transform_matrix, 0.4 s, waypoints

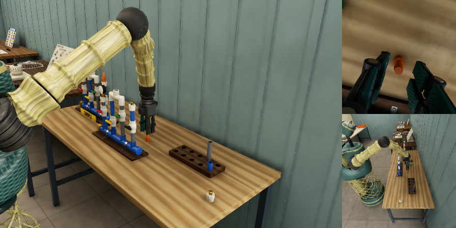R 799 -112 72, 0 0 -100, -17 -98 0, 38. Base. Camera -257 -1084 720, 74 57 -36, 62 -78 3
matrix: 0.985 -0.174 0.004 0.799 -0.174 -0.985 0.001 -0.112 0.004 -0.001 -1.000 0.072; gripper: 0.038
base: 0.000 0.000 0.000

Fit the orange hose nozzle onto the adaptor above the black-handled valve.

matrix: 0.985 -0.174 0.005 0.799 -0.174 -0.985 0.000 -0.112 0.005 -0.001 -1.000 0.022
